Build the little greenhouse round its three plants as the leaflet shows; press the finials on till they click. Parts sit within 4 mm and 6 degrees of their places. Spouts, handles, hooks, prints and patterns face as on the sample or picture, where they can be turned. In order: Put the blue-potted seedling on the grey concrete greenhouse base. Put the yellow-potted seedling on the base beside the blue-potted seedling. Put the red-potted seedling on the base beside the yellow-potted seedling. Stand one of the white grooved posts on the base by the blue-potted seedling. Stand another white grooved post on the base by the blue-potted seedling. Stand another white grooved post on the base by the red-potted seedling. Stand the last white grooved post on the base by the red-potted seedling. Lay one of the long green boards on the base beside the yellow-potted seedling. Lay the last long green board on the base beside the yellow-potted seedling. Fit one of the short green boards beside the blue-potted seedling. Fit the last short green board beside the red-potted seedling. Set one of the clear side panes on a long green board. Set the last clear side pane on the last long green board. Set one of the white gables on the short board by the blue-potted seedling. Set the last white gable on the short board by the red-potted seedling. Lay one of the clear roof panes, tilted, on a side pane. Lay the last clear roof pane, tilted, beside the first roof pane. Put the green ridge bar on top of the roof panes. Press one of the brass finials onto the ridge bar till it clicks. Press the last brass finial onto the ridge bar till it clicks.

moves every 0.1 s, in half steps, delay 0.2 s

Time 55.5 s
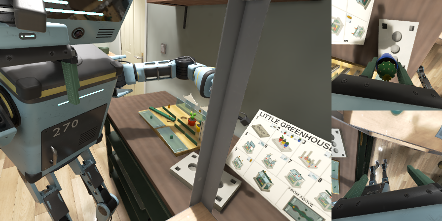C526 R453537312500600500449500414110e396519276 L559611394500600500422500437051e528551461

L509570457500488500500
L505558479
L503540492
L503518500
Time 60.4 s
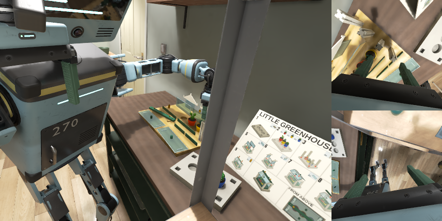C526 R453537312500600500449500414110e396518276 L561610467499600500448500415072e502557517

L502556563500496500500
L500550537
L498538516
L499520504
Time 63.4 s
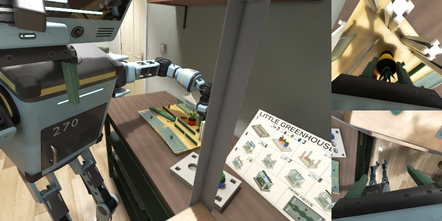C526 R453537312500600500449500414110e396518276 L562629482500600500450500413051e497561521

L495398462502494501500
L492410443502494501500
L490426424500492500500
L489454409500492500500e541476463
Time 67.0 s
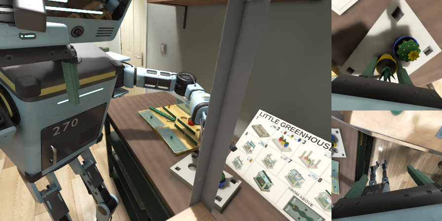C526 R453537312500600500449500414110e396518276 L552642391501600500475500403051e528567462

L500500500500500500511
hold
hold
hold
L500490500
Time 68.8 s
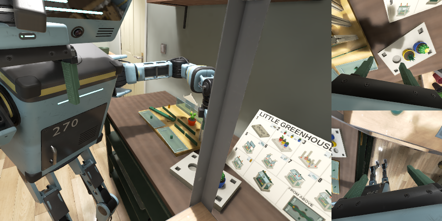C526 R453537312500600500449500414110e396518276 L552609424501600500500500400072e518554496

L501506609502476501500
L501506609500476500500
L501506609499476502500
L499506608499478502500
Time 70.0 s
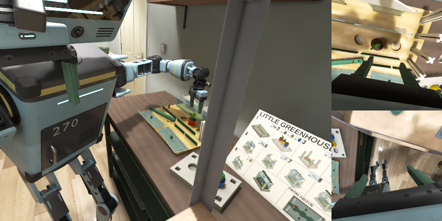C526 R453537312500600500449500414110e396518276 L551616493500600499547499412072e483562530

L501528516
hold
hold
hold
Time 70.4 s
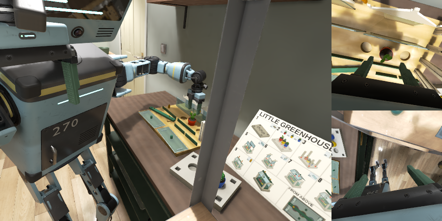C526 R453537312500600500449500414110e396518276 L551624501500600499550500413072e481562531

L500516500
L500534500500498500500
L500552500
L502562501501500498500
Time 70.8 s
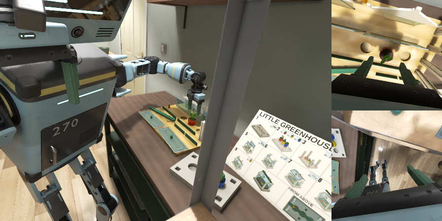C526 R453537312500600500449500414110e396518276 L551626501500600500550500413072e481562531

L500558503
L500548500
L500534500
L500524500
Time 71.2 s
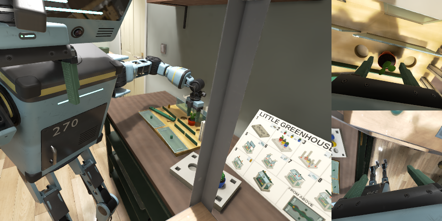C526 R453537312500600500449500414110e396518276 L551638501500600500550500413072e483562530

L500512500
hold
hold
L500500500500500500476
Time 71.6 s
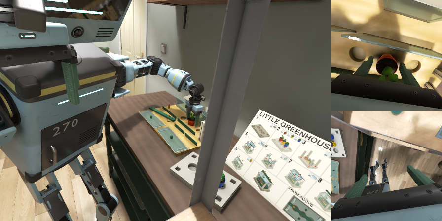C526 R453537312500600500449500414110e396518276 L551642501500600500550500413072e484562530

hold
hold
hold
hold
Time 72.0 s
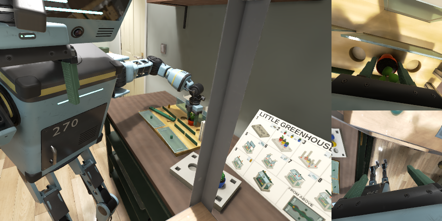C526 R453537312500600500449500414110e396518276 L551642501500600500550500413051e484562530

hold
L500484500
L500466500
L501446498
L498432496500502500500e490504507
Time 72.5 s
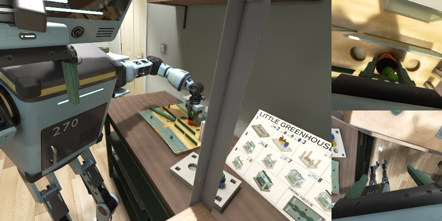C526 R453537312500600500449500414110e396518276 L551639501500600500550500413051e483562530

L497416490500508500500e491504506
L497404480500512500500e499500502
L497400466500514500500e508496496
L493408451502516501500
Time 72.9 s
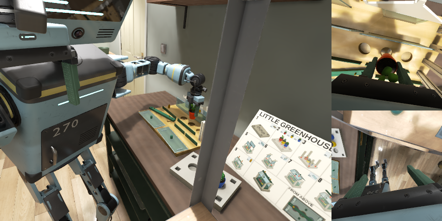C526 R453536312500600500449500414110e396518276 L550621498501600500546500411051e481562531

L492422433502518501500
L490436417500520500500
L491456405499522502500
L490472397499522502500
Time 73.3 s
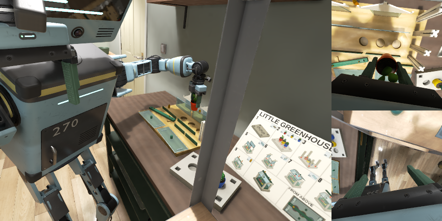C526 R453537312500600500449500414110e396518276 L549604485501600501533500406051e487561528

L489490394500522500500
L488500393500522500500
L488508393500522500500e554484455
L488512396498522499500e553482450
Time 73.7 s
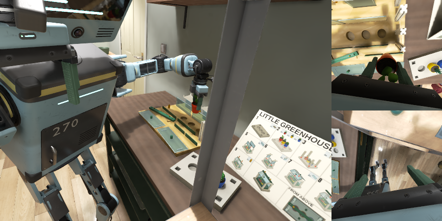C526 R453537312500600500449500414110e396518276 L547601462500600501517501401051e498558520

L489514394498522499500e555484441
L488516393499522502500e555488436
L489518394499522502500
L490524397500520500500
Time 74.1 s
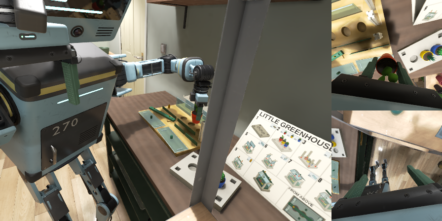C526 R453537312500600500449500414110e396518276 L544604439500600500501500400051e510554508

L489528399498520499500
L489538401498520499500
L490550407500518500500
L492560418500516500500e528514429
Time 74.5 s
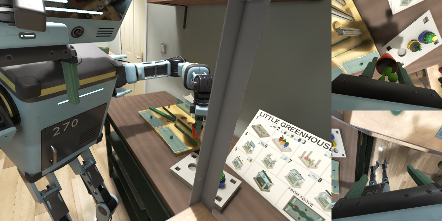C526 R453537312500600500449500414110e396518276 L542610417500600500485500401051e521555491

L494568439498512499500e519518445
L496568460498508499500
L497556480
L500536493500502500500
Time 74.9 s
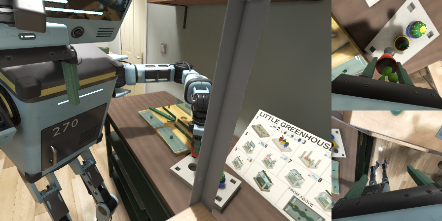C526 R453537312500600500449500414110e396518276 L541625403500600500476500403051e526559478

L501518498
hold
L500500500
hold
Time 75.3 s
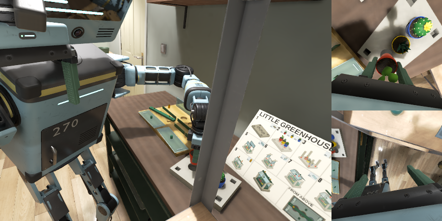C526 R453537312500600500449500414110e396518276 L541630402500600500475500403051e526561476

L499502502
L500516500498500499500
L500532500
L500536500
L501530498
L500526500
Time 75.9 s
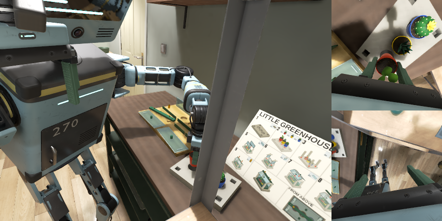C526 R453537312500600500449500414110e396518276 L541634402501600499475500403051e526564476

L498522499
L500518500
L500516500
hold
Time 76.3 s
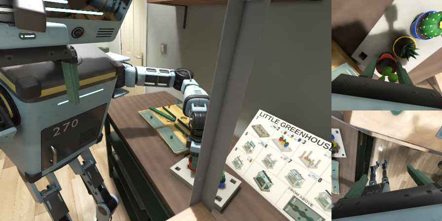C526 R453537312500600500449500414110e396518276 L541640402501600499475500403051e526566475

hold
hold
L500500500500500500511
hold
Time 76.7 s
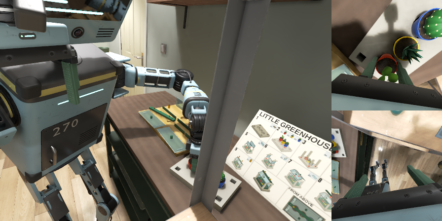C526 R453537312500600500449500414110e396518276 L541641402501600499475500403051e526567475

hold
hold
L500490500
L500474500
L502454501500498500500
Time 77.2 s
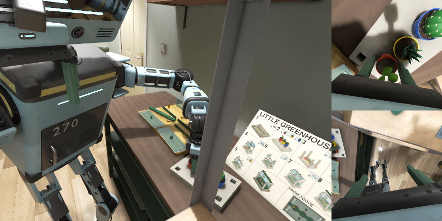C526 R453537312500600500449500414110e396518276 L541641402501600499475500403062e526567475

L499436504500496500500e499466509
L504420515500488500474
L511414533500478500500
L516420550500470500500
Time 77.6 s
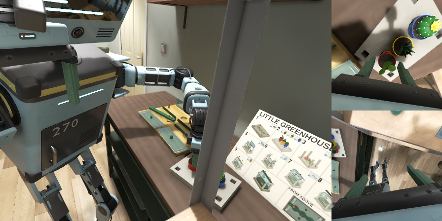C526 R453537312500600500449500414110e396518276 L541630402501600499477499403062e526560478

L520432568502466501500
L525452579502464501500
L527468583500464500500
L527480583500464500500
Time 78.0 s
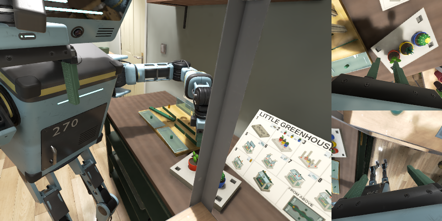C526 R453537312500600500449500414110e396518276 L545614414501600500500500400036e521556490

L527488586502464501500
L529492590502464501500e466496554
L531494594499464502500
L530498593500468500500
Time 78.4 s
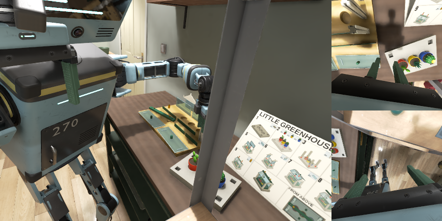C526 R453537312500600500449500414110e396518276 L551610433501600500527500404036e514556503

L528504589500474500500
L525508572500480500500
L517512549502488501500
L509512526
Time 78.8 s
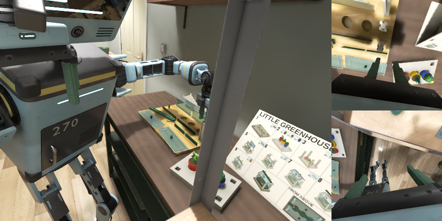C526 R453537312500600500449500414110e396518276 L557610453500600499548499412036e507557512

hold
hold
hold
L501518498
